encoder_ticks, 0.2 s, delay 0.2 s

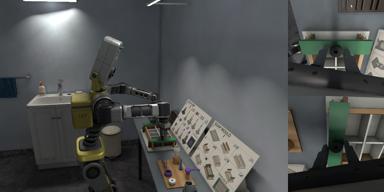R joints 90 9 -110 79 -86 70 -118, 463 -5 900, 0 0 -100, -12 99 0, 39. L joints 76 47 -88 83 -98 80 106, 500 271 900, 0 -1 -100, 93 -36 0, 39. Torso joints 457. Base. Camera -83 -1272 1620, 29 91 -29, 95 -30 0
3074,2155,794,2949,1071,2844,707,39,2912,2584,1046,2996,929,2963,3253,39,457,0,0,2048

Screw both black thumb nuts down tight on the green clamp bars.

3074,2155,794,2949,1071,2844,711,0,2912,2584,1046,2996,930,2963,3252,0,457,0,0,2048
